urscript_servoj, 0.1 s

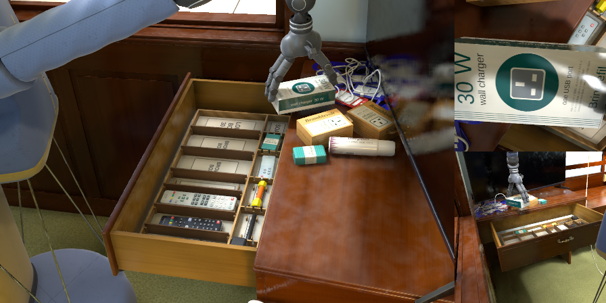R joints 114 9 -121 80 -68 27 -28, 875 25 938, 1 0 -100, -99 -15 -1, 152, tips 0 -96 174, 15 92 177, -15 92 177. Torso joints 593. Base. Camera 588 -1398 1823, 4 79 -61, 99 -9 -7
servoj([1.9976, 0.1607, -2.1046, 1.4042, -1.1783, 0.4700, -0.4956])
rq_move(0)
set_thumb([0.000, -0.096, 0.174])
set_index([0.015, 0.092, 0.177])
set_middle([-0.015, 0.092, 0.177])
set_torso([0.593])
set_base([0.000, 0.000, 0.0000])

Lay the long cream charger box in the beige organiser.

servoj([1.9874, 0.1472, -2.0432, 1.4766, -1.2021, 0.4335, -0.3203])
rq_move(3)
set_thumb([0.000, -0.087, 0.178])
set_index([0.015, 0.084, 0.180])
set_middle([-0.015, 0.087, 0.179])
set_base([0.000, 0.000, -0.0007])
